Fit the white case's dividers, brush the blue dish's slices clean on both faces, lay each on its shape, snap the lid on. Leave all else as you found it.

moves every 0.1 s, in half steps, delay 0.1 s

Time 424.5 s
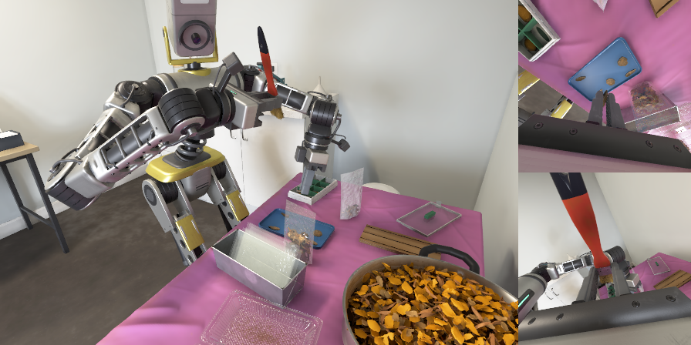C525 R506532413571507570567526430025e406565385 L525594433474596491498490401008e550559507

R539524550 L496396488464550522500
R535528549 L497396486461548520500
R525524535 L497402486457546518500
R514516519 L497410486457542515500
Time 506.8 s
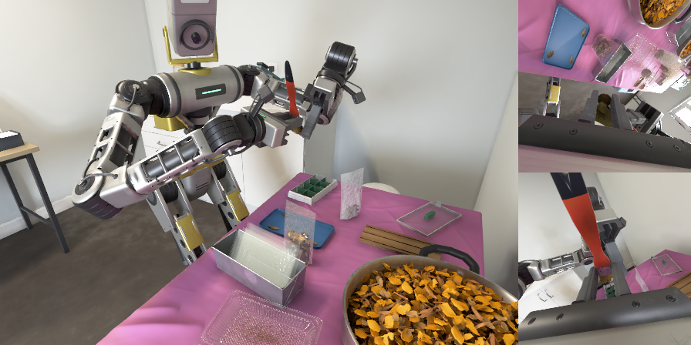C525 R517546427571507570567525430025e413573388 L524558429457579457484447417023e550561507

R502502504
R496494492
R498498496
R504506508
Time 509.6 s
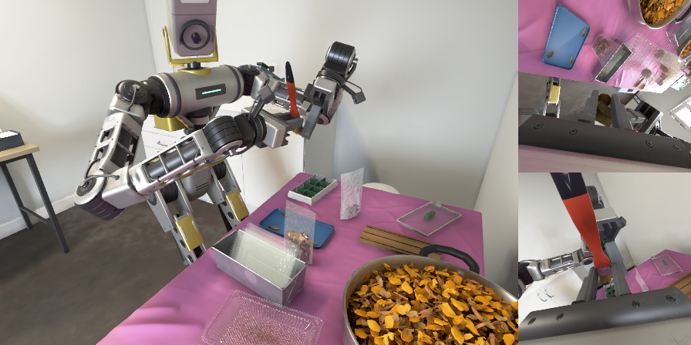C525 R518547428571507570567525430025e413573388 L524558429457579457484447417023e550561507

R506506506
R503502502
R496494492
R497498498
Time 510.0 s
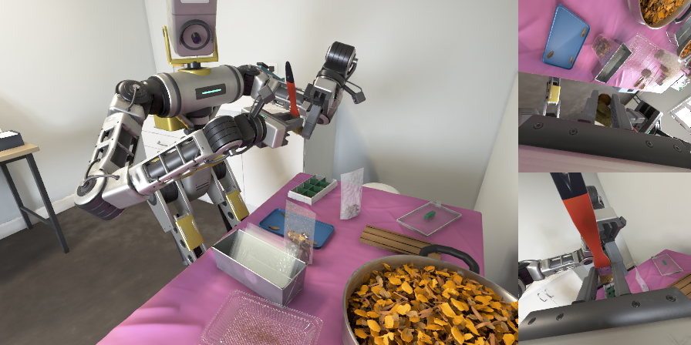C525 R518547428571507571567525430025e413573388 L524558429457579457484447417023e550561507

R504506508
R503502502e499494497
R496494492
R498498496
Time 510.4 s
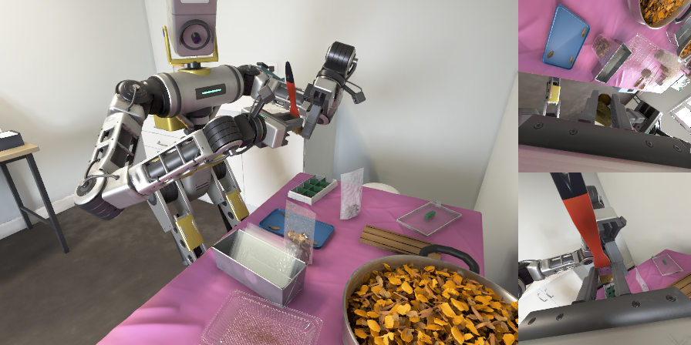C525 R518547428571507571567525430025e413572388 L524558429457579457484447417023e550561507

R504506508
R502502504
R496494492
R498498496
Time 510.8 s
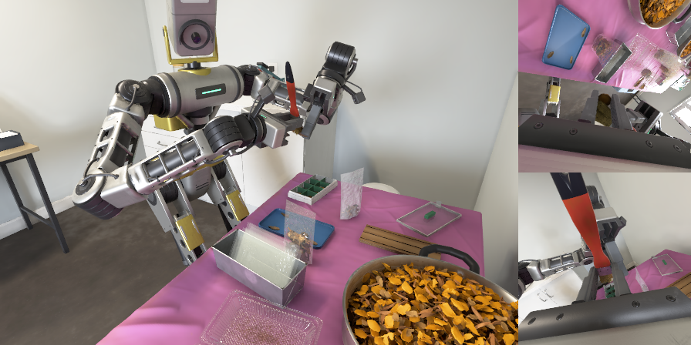C525 R518547428571507571567525430025e413573388 L524558429457579457484447417023e550561507

R504506508
R502502504
R496492492
R498498496
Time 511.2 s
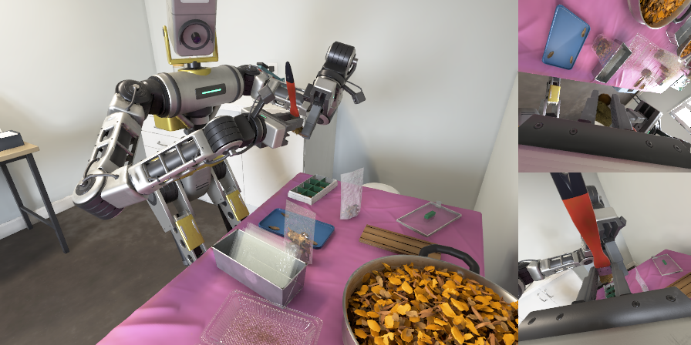C525 R518547428571507571567525430025e413573388 L524558429457579457484447417023e550561507

R504506508
R502502504
R496492492
R501486498
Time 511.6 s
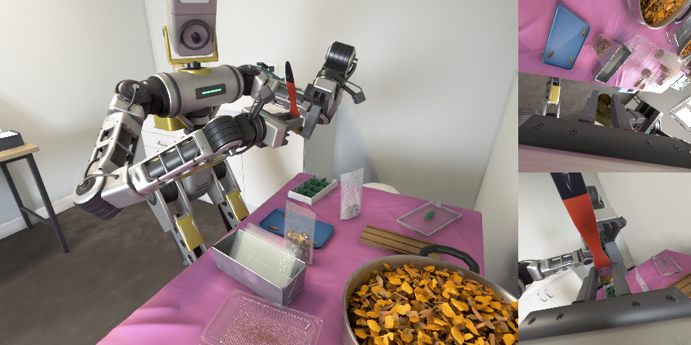C525 R518547428571507571567525430025e413573388 L524558429457579457484447417023e550561507

R506482509
R494470498
R477462480
R480472482
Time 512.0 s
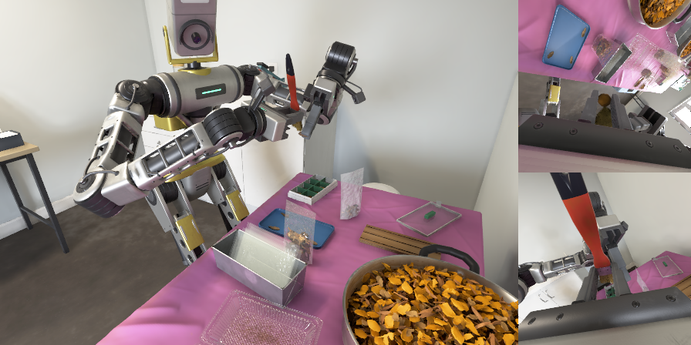C525 R517541427571507570567525430025e413570387 L524558429457579457484447417023e550561507

R494490494
hold
hold
hold
